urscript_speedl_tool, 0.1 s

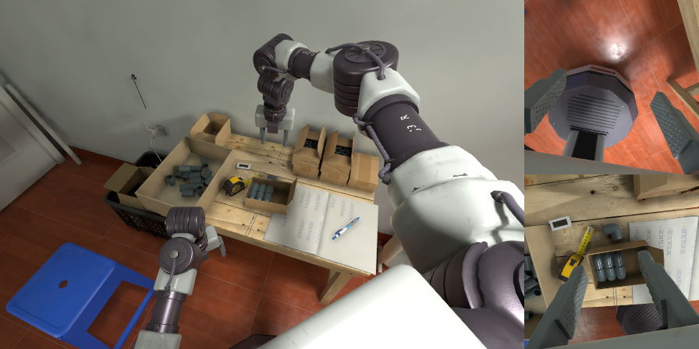R 40 550 605, 2 99 14, 98 0 -18, 60. L -171 717 273, 0 100 0, 90 0 45, 104. Camera 1374, 0 76 65, 100 0 0

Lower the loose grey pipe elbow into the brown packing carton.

speedl(in_tool([-0.014, 0.000, 0.095, 0.00, 0.00, 0.00]), a=5) # right
rq_move(107) # right
speedl(in_tool([-0.002, 0.003, 0.093, 0.00, 0.00, 0.00]), a=5) # left
rq_move(0) # left
